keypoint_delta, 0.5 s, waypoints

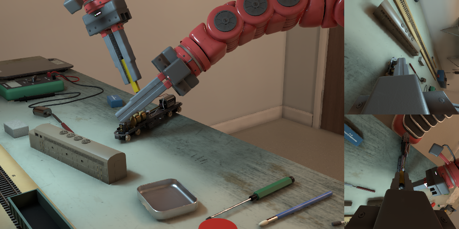R -83 194 802, 35 92 -17, 80 -39 -45, 10. L -91 240 711, -77 57 -28, -61 -78 11, 0. Camera 1140, -1 32 95, 100 3 0

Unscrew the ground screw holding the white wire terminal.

R506500504507496496493504504 L500501499500502502500502502
